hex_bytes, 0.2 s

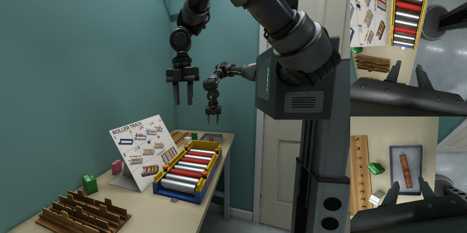R 269 287 1273, 4 97 25, 98 1 -19, 50. L 28 64 642, 0 100 0, 89 0 -46, 40. Base. Camera 452, -1 18 98, 100 5 0

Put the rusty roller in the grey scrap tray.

8068077E28008008008B9800800800800800800A32800800800
